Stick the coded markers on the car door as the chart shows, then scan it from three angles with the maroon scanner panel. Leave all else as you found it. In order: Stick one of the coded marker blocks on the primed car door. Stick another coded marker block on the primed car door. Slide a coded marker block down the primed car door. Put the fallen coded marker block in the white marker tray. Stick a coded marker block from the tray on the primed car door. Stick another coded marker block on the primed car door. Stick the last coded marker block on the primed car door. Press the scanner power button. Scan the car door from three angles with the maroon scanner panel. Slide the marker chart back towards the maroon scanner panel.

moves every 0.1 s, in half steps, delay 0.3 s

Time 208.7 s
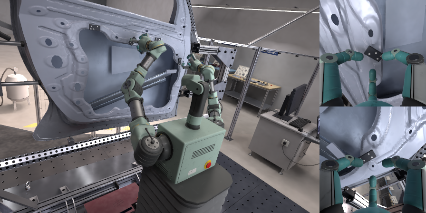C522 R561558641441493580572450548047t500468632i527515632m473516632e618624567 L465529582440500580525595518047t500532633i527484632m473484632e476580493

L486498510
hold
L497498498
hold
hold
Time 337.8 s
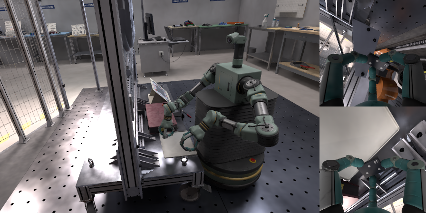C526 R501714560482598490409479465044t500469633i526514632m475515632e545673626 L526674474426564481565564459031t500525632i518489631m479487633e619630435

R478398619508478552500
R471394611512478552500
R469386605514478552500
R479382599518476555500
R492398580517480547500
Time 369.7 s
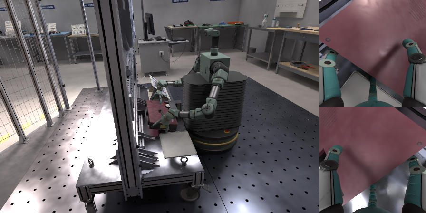C526 R483721718471568433441543568142t500418647i559561644m429541647e569684773 L495721616456568559542458580142t500581646i560439643m429460647e587667561

Ri518448501
Ri519448501
hold
Ri520449501 L499484542496524508500
R509482460498478512500 L499482544500522510500i515551502
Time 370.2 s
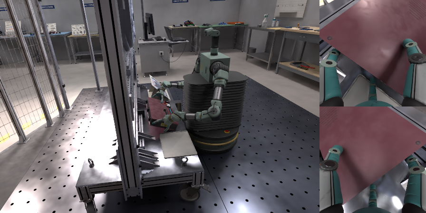C526 R483719718460558429434536566142t500418647i557560644m429541647e577688771 L495719616445558560549465580142t500581646i558439644m429459646e594670561

R511478456488482512500 L500478550508518512500
R511474452480484511500i521450501 L500476556518516515500i516551502
R512474450472486511500 L502476556524514515500
R509476452474484511500i519449501 L500476554524516515500i515551503
R507478456480482509500 L501478548518518513500m500500501
R505478458488480508500 L499480542510522510500m500501501
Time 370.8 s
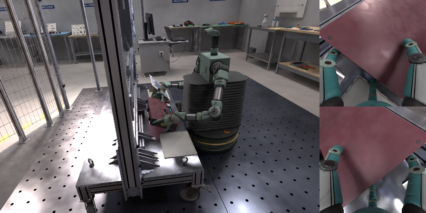C526 R484718718458553426435540565142t500418647i559561644m429541647e579690771 L495718617442554561548461579142t500581646i559439643m429459646e596672561

R505478460492478506500m503494502 L499480540506524506500i511553505
R505478462494478504500i516448502m504492503 L501478540504524502500i510553505m503506502
R505476464494478500500m505491503 L501474538506522498500
R505472466492482494500i515447503m505490503 L499472536506520494500i508554506m503508503
R503468468492484490500m505489504 L497468534508518490500i508555506m503509504
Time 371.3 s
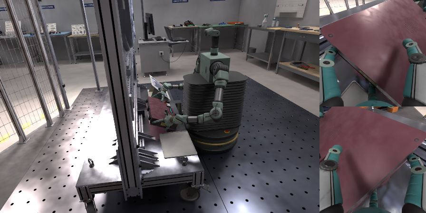C526 R485717717457543421436548561142t500418647i561562643m426548644e580691769 L495717618439543567548452574142t500582646i563437642m427454645e599676565

R499464470492488486500i514446504m505488505 L495464530508514486500i507555506m505510504
R495462474494490484500i514446504m506485506 L493462528508512484500m507512505
R493456476495492482500i515447503m508482507 L491460524508510484500i508555505m508517506
R493452480495492482500m509480507 L489454522509510482500m509519507
R493444482494492484500m510478508 L491446520508510484500m510521508
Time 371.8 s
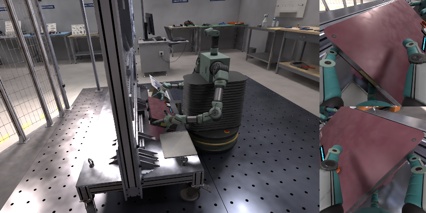C526 R485715717461542418439555558142t500417647i561561643m427552643e578689771 L495715618443543570545445570142t500582646i561438643m425449643e597674563

R495438480496490488500m510477508e456476509 L491436520506510488500m511519508
R497428480496490490500m510477507 L493428522506512492500m511520507
R499422478496490492500m508477506 L495422524504512492500m510520506
R499412476m506477505 L497414526504512494500m508520505
R501402476496490496500i510461499m504477504 L499402526504510496500m506520505
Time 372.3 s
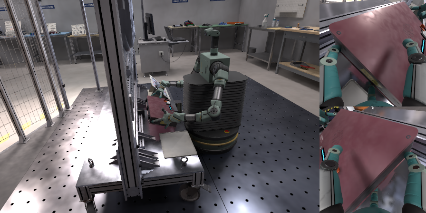C526 R483710718464545418448563558142t500418647i563552646m429548645e574685775 L494710616446546571537437568142t500582646i564447646m428453645e594669560

R497398472496490490500m502478503 L493400526506512490500m504520504
R489404468497490478500i508465499m501478503 L483406525507512478500i501540501m503519503
R481416465499490466500i509466498m499478502 L473416523507514466500i501539500m501519502
R477428463499490460500m497478501 L469426525507514462500m499519501
R479434463499490464500m495478501e410440487 L473434525509514464500m497519501
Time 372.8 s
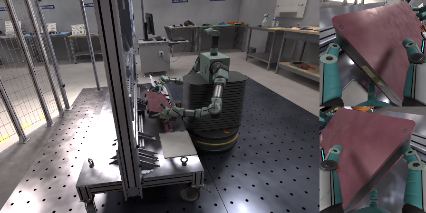C526 R481697719465547419451565558142t500418647i568542647m435543648e571680781 L493697615447547571534435568142t500581646i569457647m434457648e592661554

R485440464497490468500i508469498m494479500e421450480 L477440527509514470500i499536501m495518500
R491446466497490474500i508471499m492479500 L483448529507512476500m493518500
R495454466497490480500m491479499 L487454532507512482500i498534501m491517499
R497462468496490486500i507472499m489479498 L491462534506512488500i497533502m490517499
R501468468m489479498 Li496533502m489517498
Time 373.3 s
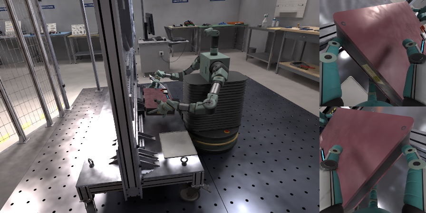C526 R476686718476555420468573560142t500418647i570539647m436541649e557669784 L488686613459555573518426565142t500581646i572461646m437460649e581651553

R505472468m488479498 Li496532502m489517498
Ri502473500m488479498 L499474534506512498500i496532502m489516498
Rm488479497 Li495531502m490516498
Ri501474500m489480497 Lm490516498
Li495530502
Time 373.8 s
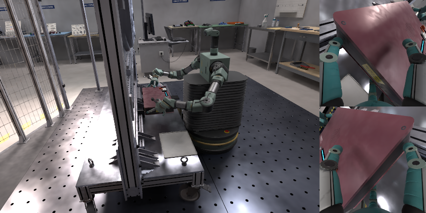C526 R475683718481558421474575561142t500418647i575538646m433541648e552665784 L486684613464558573511425565142t500581646i573461646m432460648e577648553

Ri501475500
Ri500475500 Li495529502
Ri500476501 Li495529503m493515499 B494500500
Ri499476501m493482499 Li495528503 B484500500
R509476468492490498500i499477502 Li494528503 B472500500
R513472470i498477502 B461500500
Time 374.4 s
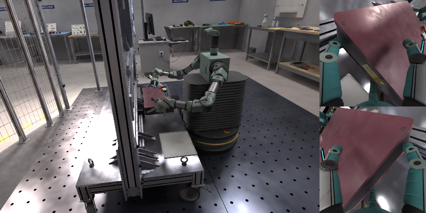C526 R475683718481558421474575561142t500417647i574538646m428540646e553665784 L486683612464558573511425565142t500582646i572461647m428460647e577648553

Ri498478503m495482500 Li494529503 B450500500
Lm495515499 B441500500
Ri498477503m496482500 B435500500
Ri498477503m497482501 Lm496516500 B430500500
Rm498482501 B428500500
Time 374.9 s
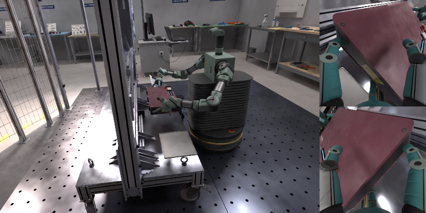C526 R489683719481558420474575561142t500417647i573540646m426540646e567665786 L501683614465558573511425565142t500582646i571459647m427459646e591648555

Ri498476503 B427500500
Ri498476503m499482502 L501476532m497515501 B429500500
R505478470m500482502 Lm497515501 B433500500
Ri497476503 B439500500
Rm501482502 Lm498515501 B446500501
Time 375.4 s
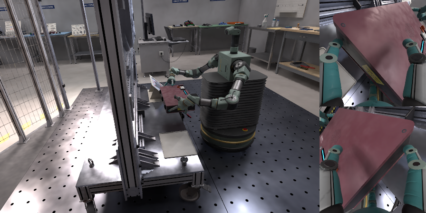C526 R524683723481558420473575561142t500417647i572541646m426541645e601665789 L535683618465558573511425565142t500582646i571459647m427459646e625648559

Rm502482503 B456500501
B467500500
Rm502481503 Lm499515502 B479500499
Rm503481503 B490500500
Rm504481503
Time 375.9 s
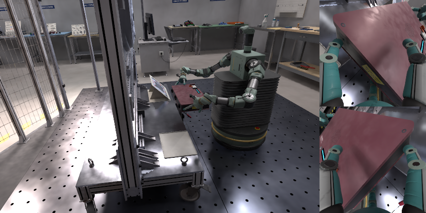C526 R553683726481558420473575560142t500417647i572541646m426541645e630665792 L564683621465558573511425565142t500582646i571459647m427459646e654648562

Ri496476503 Lm500515502
Rm504481503
Lm501515502
Rm503480503
Ri494475503
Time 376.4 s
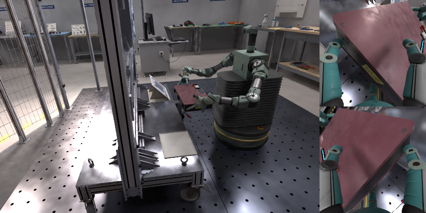C526 R557684726482558420473575561142t500417647i572541646m428542646e635665793 L569684622465558573511425565142t500582646i571459647m427459646e659648563

Rm503480504
Ri494475504m504480504 Lm501515502
Ri494475504
Rm505479504
Ri493475504
hold
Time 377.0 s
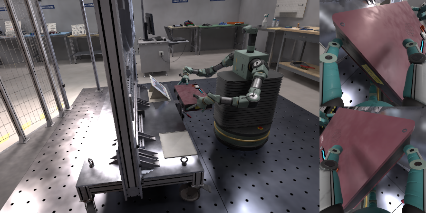C526 R558683726482558420473575560142t500417647i573541646m428542646e635665793 L569683622465558574511425565142t500582646i572459646m429459647e659648563

R507472472i492474505m506478504 L501470534506510502500
R507462474494492502500 L503462536506508504500i493530503
R505446478494490506500 L507448540506508508500
R505432480494488510500i491474505 L511434542506506512500i493531504
R504416484492488512500m506478504 L515420546505506518500m501516502
R504400488492486516500 L518406551505504520500
R504382492491486520500i490473505e472466503 L520392555505504524500
R506368494493484524500e468460503 L524378559505504528500i492531504
R506358496493482528500m507478504 L526368561503502532500
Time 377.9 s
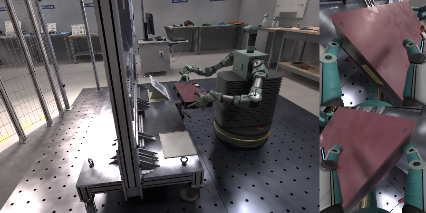C526 R557677728480557420468573560142t500417647i573542646m428541646e635663795 L570678623461556573514426566142t500582646i572458646m429459646e662646560

R508352496493480528500 L528366563503502534500i492532504
R508350496493480530500i490473505 L530364563503502534500
R510350496495480528500i489473505m507478504e460440501 L530366563503504534500m501517502
R510356496495480528500e460444495 L528370561503504532500
R512364494495480526500e458446491 L526380559503506530500i493533503m502517503
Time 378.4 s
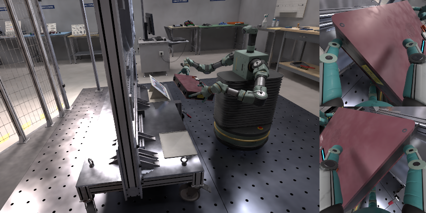C526 R556655732473552419452566558142t500417647i572541646m428541646e633655799 L574658629447549569524430568142t500582646i571458646m428458646e668640555

R512380490495482522500m508478504e460450489 L524394555503506526500
R514396486497482518500m509478504 L522408551501508522500
R515414482498482514500m510479505 L519422547501508518500m504516504
R515430480498484510500m511479505 L515436544502510514500i495533502m505517504
R515448476498484506500 L513450540502512510500i496533502m506517504
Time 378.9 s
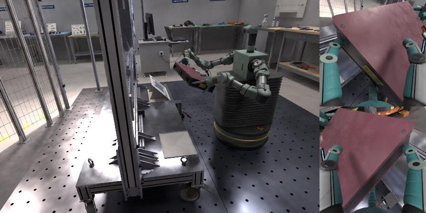C526 R556630737468545417436555554142t500417647i571541647m427540646e629646802 L578637635433536565534437570142t500582646i570458647m426459645e670635553

R515464474m512480506 Lm507517504
Li497533502m508517504
Rm513480506 Lm508517505
Ri492473504m514480506 Lm508517505
Rm515480506 Li497534502m509517505
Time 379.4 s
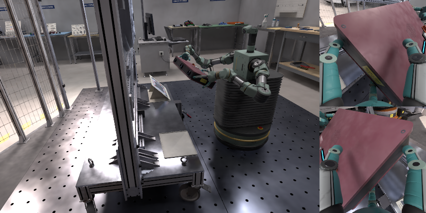C526 R556620739466541415430549552142t500417647i570541647m426540645e627641803 L580628637429531563537440571142t500582646i569459647m426459645e669633553

Li496532503
Rm515480507
Rm515480507
Ri493474504m516480507 Li496532503
Rm517480507
hold
Rm518480507
hold
hold
Ri492473504m518479507
hold
Rm518478506
Rm519478506
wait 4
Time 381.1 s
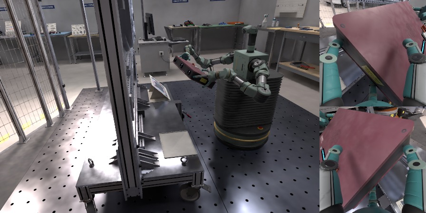C526 R556620739466541415430549552142t500418647i572541646m430541646e627641803 L580628637429530564538440571142t500582646i570458646m427458646e669633553

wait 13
R517474469498490496500 L505470528500514500500
R521466469498490494500 L505458526500516498500
R527452467498492492500 L503438522500518496500
R533440465498494488500 L505424518500520492500
R539428461496496486500 L504406514498522488500
R545416461497498482500e476446495 L504392512498524486500
R551404460495500480500e474436495 L502376508499526482500
R555394460495502476500e474428495 L502366508499528480500
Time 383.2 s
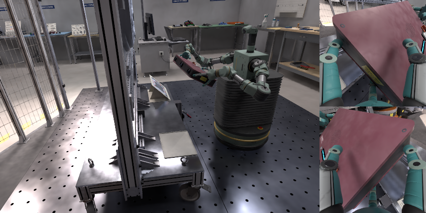C526 R557616739466542416433551553142t500418647i572541646m430541646e627638804 L580623636431533565538440570142t500582646i571458646m428458646e668630552

R555394458495502476500 L502366508499528480500
R553400460495502478500 L504374512501526482500
R547412461495500482500 L506390514500524484500
R543422463494498484500 L505406518500522486500
R535436465494496488500 L507424520500520490500
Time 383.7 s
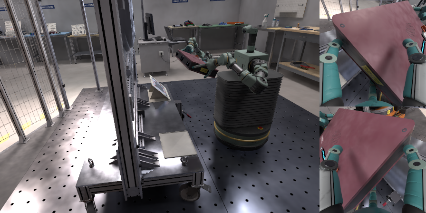C526 R565599736464545418446562557142t500418647i573541646m431542646e626623808 L579601632443543570535436568142t500582646i571458646m428458646e658612555

R531448469494494490500 L507438524502518492500
R523462471 L509456526
hold
L511478530502514498500
hold
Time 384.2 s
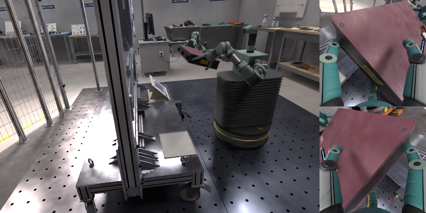C526 R570588734463547420454566559142t500418647i573541646m431543646e626615809 L578588630450548572534434567142t500582646i572458646m429458646e653604557

hold
hold
L511482530
hold
hold
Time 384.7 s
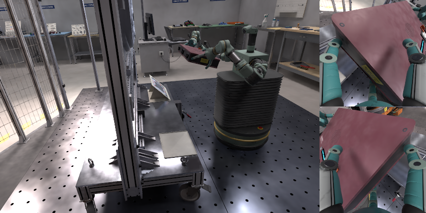C526 R570587734463547420455567559142t500418647i573541646m431543646e626614809 L578586630451549573534434567142t500582646i572458646m429458646e653603558

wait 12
R517494473496490498500 L507490530502514500500
R517504473494492500500 L503500528502516502500
R519522473494494504500e496542492 L497514528500518506500
R519536471492496508500e502554494 L491524528500520508500e471532521
R519554471492498510500e510570498 L487536526498522512500e467542519
R519570469490498512500 L481548525498524514500
R519586469490500516500 L477560525496526516500
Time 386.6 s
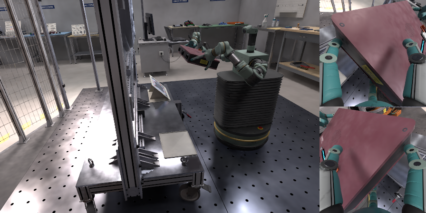C526 R571591734461545420455566560142t500418647i573541646m431543646e627617810 L577589629452548573536435567142t500582646i572458646m429458646e653604558

R521598467487502518500e542612497 L473570525493526518500
R521600467487502518500e544616489 L473570525493526518500
R521592467490502516500e539610479 L477564527494526516500
R517576469490500514500 L483550527496526514500
R517560469492498512500 L487538530496524512500
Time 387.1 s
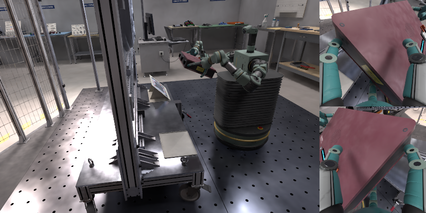C526 R572609733450537422452563560142t500418647i573541646m431543646e636634813 L571603628452546574548443567142t500582646i572458646m429458646e651615559

R515542470494496510500 L493526530496520510500
R513526472494494508500 L497516532496518506500
L503502532
R511494474 L507492532500516500500
hold
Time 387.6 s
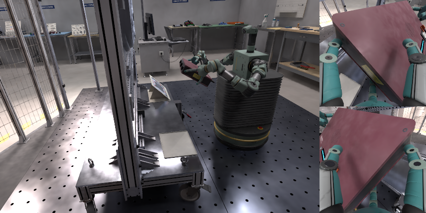C526 R573627731441528424450561561142t500418647i573541646m431543646e648654811 L565616627453545576558451565142t500582646i572458646m429458646e650625561

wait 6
R509478476
hold
hold
hold
hold
hold
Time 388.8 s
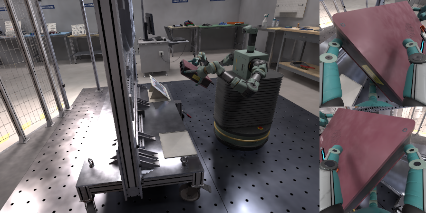C526 R573629731440527424450561561142t500418647i573541646m431543646e650658810 L565618627453544576559452564142t500582646i572459646m429459646e650626561

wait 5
R507490474498488498500 L511494532500512498500
R503500474498486496500 L511508530500512494500
R499516472500484492500e475506479 L511528528500510490500
R495528472500484488500e475510477 L511546526502508488500
R491542470500482486500e475512475 L513564526504506484500
R487556470501480482500e473512473 L513580524505506482500
R483572467503478478500e471514471 L513598522507504478500
R479584467503478476500e465516465 L513612522507502476500
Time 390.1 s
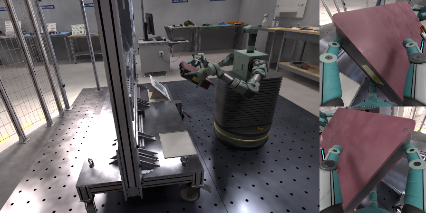C526 R572635731443531424452563561142t500418647i573541646m431543646e650660809 L565625626453546576556449565142t500582646i572459646m429459646e653630560

R477592465503478474500e463518459 L515622520509500474500
R475596463503476474500e457518455 L515622520509500474500
R475596463503476472500e453514451 L515622520509500474500
R475594461503476474500e450512448 L513620522509500474500
R477586463503478474500e448510448 L513610524509500476500
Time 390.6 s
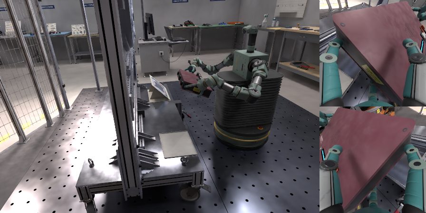C526 R567653730453540421456567560142t500418647i573541646m431543646e649664805 L566647625455549575544440566142t500582646i572459646m429459646e657638560

R479576463501480476500 L511596524509502478500
R483562463501482480500 L511576526509502482500
R487546464498484484500 L509558526508504484500
R491530466498486486500 L507540528506504488500
R495516468 L505522528506506492500
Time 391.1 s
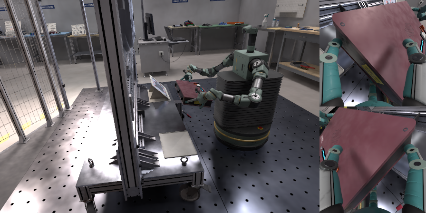C526 R561676728468551420463571560142t500418647i574541645m432543646e643667798 L568675623458553573527430566142t500582646i572459646m430459647e662648562

R499500470496488492500 L503504530
L501490530506510498500
hold
hold
hold
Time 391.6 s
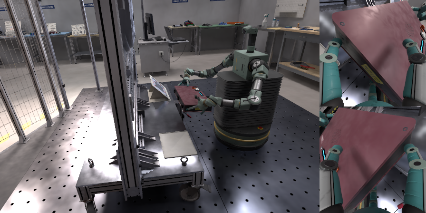C526 R558688727476554420466573560142t500418647i574540645m433542647e639668793 L569688622459555573519427566142t500582646i573459646m431459647e663653564

B502500500
B508500500
L499476532 B518500500
R503480470494492498500 B529500500
B539500500
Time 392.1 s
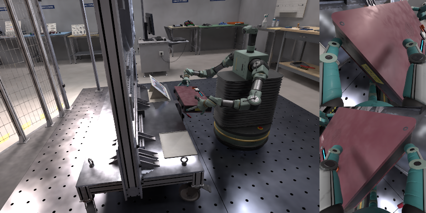C526 R558688726477555420466573560142t500418647i575541645m433542647e639668793 L569688622459555573519427566142t500582646i573459646m431459647e663653564

B547500501
B553500501
B558500501
B562500500
B565500500
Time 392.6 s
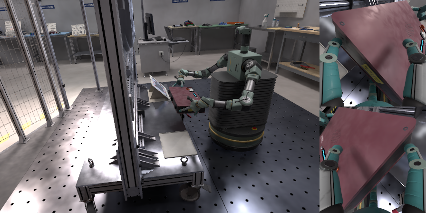C526 R540688724477555420466573560142t500418647i575541645m433542647e624668791 L552688620459555573518427566142t500582646i573459646m431459647e648653562

B566500500
B564500501
B561500501
B556500500
B551500500
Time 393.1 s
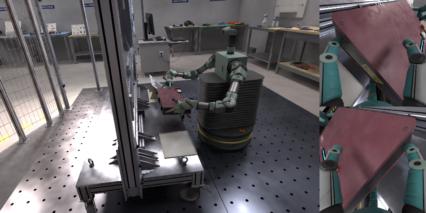C526 R509688721477555420466573560142t500418647i575541645m433542647e593668788 L521688616459555573518427566142t500582646i573459646m431459647e618653559

B543500500
B535500501
R509474472 B525500500
B515500500
hold
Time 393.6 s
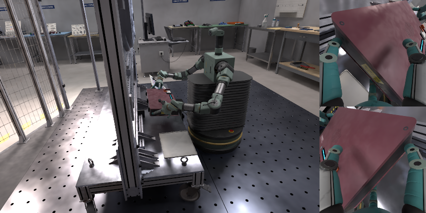C526 R484688717477555420466573560142t500418647i575541645m433542647e566668785 L496688613459555573518427566142t500582646i573459646m431459647e591653555

hold
hold
hold
hold
R507488474494492502500 L499486534504510504500
